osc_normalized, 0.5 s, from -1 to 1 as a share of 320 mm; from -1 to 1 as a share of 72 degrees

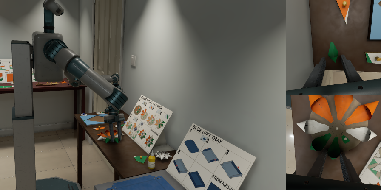R 438 -261 21, 4 -29 -96, 99 13 0, 41. L 638 323 58, 9 2 -100, -98 -19 -9, 47. Camera -122 -1799 758, 42 87 -25, 91 -41 7

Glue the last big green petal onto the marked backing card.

[-0.001, -0.090, 0.145, 0.017, -0.001, -0.013, 0.36, 0.006, 0.009, -0.109, -0.001, 0.002, 0.006, 0.27]
